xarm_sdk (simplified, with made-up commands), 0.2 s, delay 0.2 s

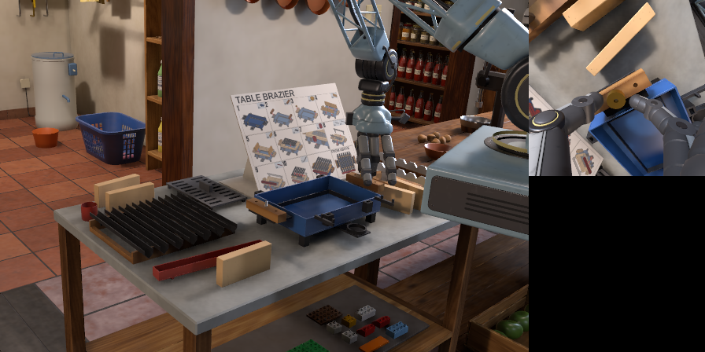R 483 -303 111, -2 0 -100, -63 77 1, 37, tips 0 -31 175, 30 122 159, 0 28 178, -30 120 161. Base. Camera -73 1109 599, 49 -80 -33, -84 -54 5
arm.set_servo_cartesian([483.0, -303.0, 110.6, 179.5, -0.9, -140.7])
arm.set_gripper_position(204)
arm.move_thumb(0.0, -31.5, 175.5)
arm.move_index(30.3, 122.4, 158.7)
arm.move_middle(0.0, 28.4, 177.8)
arm.move_ring(-30.3, 120.3, 160.9)
base.move(0.0, 0.0, 0.0)

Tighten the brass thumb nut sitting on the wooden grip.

arm.set_servo_cartesian([482.4, -303.6, 112.1, 179.0, -0.6, -104.9])
arm.set_gripper_position(205)
arm.move_thumb(0.0, -31.6, 175.4)
arm.move_index(30.3, 123.8, 157.4)
arm.move_middle(0.0, 28.4, 177.9)
arm.move_ring(-30.3, 122.4, 158.6)
